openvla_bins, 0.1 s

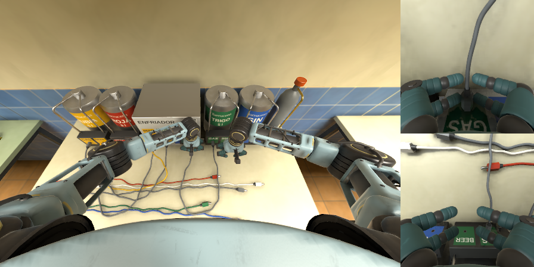R 144 100 662, 0 53 85, -100 3 -2, 27, tips 19 -22 109, 19 21 109, -19 21 109, -19 -22 109. L -44 87 769, 0 52 85, -100 1 -1, 11, tips 19 14 108, 19 -13 107, -19 -17 108, -19 17 108. Base. Head 0 56. Camera 716, 0 -56 -83

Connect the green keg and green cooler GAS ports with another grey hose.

128 128 128 128 128 128 61 128 128 128 128 128 128 128 128 128 128 128 128 128 128 128 128 128 128 68 128 128 128 128 128 128 128 128 128 128 128 128 128 128 128 128 128
